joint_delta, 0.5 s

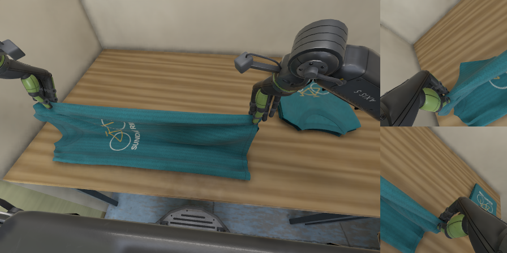R joints 80 44 -62 125 -105 106 -107, 389 -147 159, -29 -1 -96, 96 1 -29, 0, tips 16 37 125, 22 52 126, 6 52 126, -13 47 122, -27 49 109. L joints -13 146 -26 105 -20 31 157, 386 462 159, -29 -1 -96, -96 -1 29, 0, tips 16 -37 125, 22 -51 126, 2 -48 125, -13 -47 122, -28 -49 109. Torso joints 346. Base. Head 6 54. Camera 94 8 505, 58 6 -81, 10 -100 0

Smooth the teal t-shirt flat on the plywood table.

R634520445516669497553500t506545473i496473485m499485492r500501500l499500500 L604501486517416626559500t506456473i495527486m503511493r500500500l500499500 B500500500
